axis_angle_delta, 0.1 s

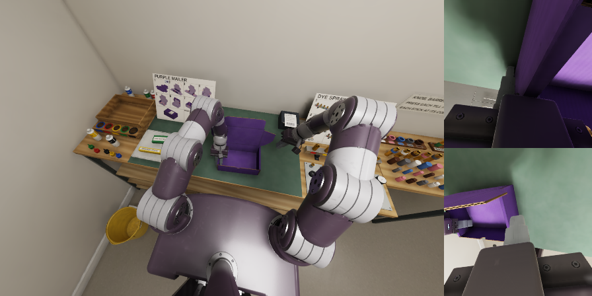R 485 -199 1022, 10 36 -93, 6 -93 -36, 0. L 390 105 873, -38 -2 -93, 5 -100 0, 13. Base. Camera 7 11 1681, 52 10 -85, 19 -98 0

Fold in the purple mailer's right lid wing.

right position: 4.5 -1.3 1.6; rotation: 0.58 -0.77 -0.26 6.0
left position: -0.3 0.1 -0.9; rotation: -0.08 0.99 -0.08 1.8; gripper: 0.4
base: 0.0 0.0 0.0
